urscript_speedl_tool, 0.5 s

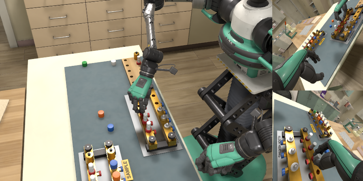R 22 862 898, 1 100 -5, -54 -4 -84, 7, tips 15 34 124, 24 55 126, 6 57 125, -10 42 56, -22 41 51. L 231 776 550, 0 100 1, 98 0 -20, 42, tips 15 -18 124, 24 -75 126, 6 -75 125, -9 -40 66, -21 -39 60. Base. Camera 945, 0 65 76, 100 0 0

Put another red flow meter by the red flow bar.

speedl(in_tool([-0.001, -0.001, 0.000, 0.00, 0.00, 0.00]), a=5) # right
rq_move(227) # right
set_thumb([-0.002, -0.028, 0.007]) # right
set_index([0.004, 0.019, 0.005]) # right
set_middle([0.000, 0.013, 0.004]) # right
set_ring([0.000, 0.000, 0.000]) # right
set_little([0.000, 0.000, 0.000]) # right
speedl(in_tool([0.000, 0.000, 0.000, 0.00, 0.00, 0.00]), a=5) # left
rq_move(145) # left
set_thumb([0.000, 0.000, 0.000]) # left
set_index([0.000, 0.000, 0.000]) # left
set_middle([0.000, 0.000, 0.000]) # left
set_ring([0.000, 0.000, 0.000]) # left
set_little([0.000, 0.000, 0.000]) # left
set_base([0.000, 0.000, 0.000])
